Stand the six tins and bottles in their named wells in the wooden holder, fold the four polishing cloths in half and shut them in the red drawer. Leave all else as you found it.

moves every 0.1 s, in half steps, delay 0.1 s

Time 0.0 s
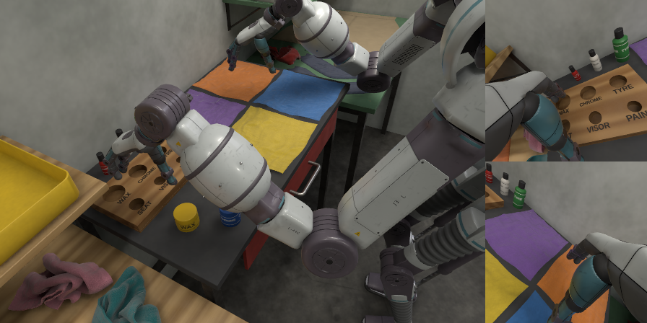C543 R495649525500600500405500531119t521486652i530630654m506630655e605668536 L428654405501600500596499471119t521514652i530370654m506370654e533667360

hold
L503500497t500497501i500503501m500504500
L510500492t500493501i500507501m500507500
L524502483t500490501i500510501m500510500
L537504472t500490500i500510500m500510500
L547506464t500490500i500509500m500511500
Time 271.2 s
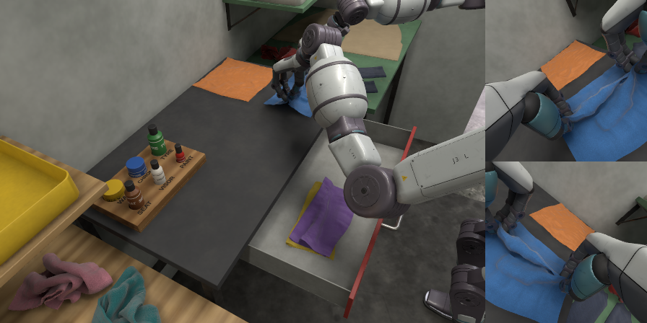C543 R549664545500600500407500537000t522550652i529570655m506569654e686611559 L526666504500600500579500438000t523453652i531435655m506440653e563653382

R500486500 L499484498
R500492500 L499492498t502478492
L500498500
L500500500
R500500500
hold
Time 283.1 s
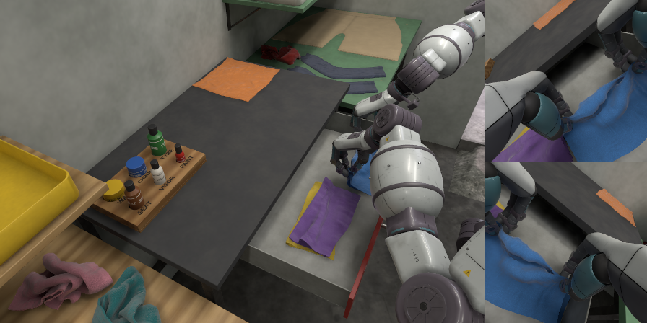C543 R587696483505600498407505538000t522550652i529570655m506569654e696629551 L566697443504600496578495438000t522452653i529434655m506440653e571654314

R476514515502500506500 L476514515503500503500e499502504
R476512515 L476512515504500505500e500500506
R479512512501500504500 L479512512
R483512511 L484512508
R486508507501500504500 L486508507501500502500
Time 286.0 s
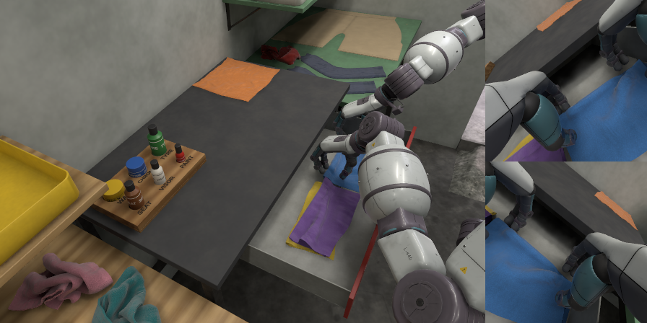C543 R578701489500600500407500537043t521526654i530590655m506589655e693631550 L557701448500600500578500438042t521474653i530411654m506410654e570654315

R498496501 L498496501
R498496501 L497498499498498501500
L498496501
R498498501 L498498501
R498498501 L498496501
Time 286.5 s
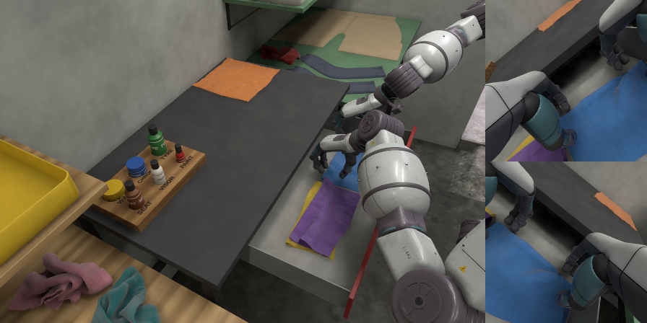C543 R578700488500600500407500537043t521526654i530590655m506589655e693631550 L556701448500600500579500439042t521474653i530411654m506410654e570654316

L497498499
hold
R500500500500502500500
hold
hold
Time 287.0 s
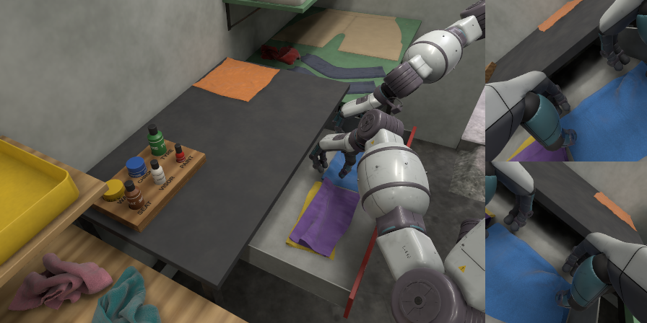C543 R577700488500600500408500538043t521526654i530590655m506589655e693632550 L556700448500600499579500439042t521474653i530411654m506410654e570654316

hold
R502494499 L502494499
R504488499 L504488499
R508478497500498500500e501486508 L508478497502500499500
R509470495e502482510 L511470494
R511462494e503484509 L512462493
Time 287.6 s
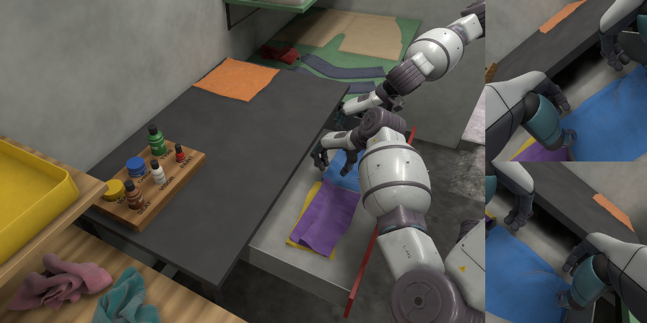C543 R579697488500600500407500538043t521526654i530590655m506589655e693630551 L557697448500600500579500439042t521474653i530411654m506410654e569654316

R512460493e506486511 L514460493500502500500
R516462496e506484511 L514462493
R516460496 L512460493
R515462495 L512462493
R513466495 L512466493
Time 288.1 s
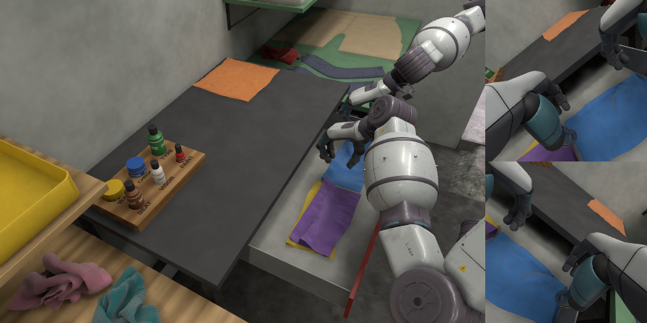C543 R582686487500600500407500538043t521526654i530590655m506589655e694626553 L560686445500600501578501438042t521474653i530411654m506410654e567651315

R509474497 L509474495
R506484498 L506484498
L504494499
R500498500
hold
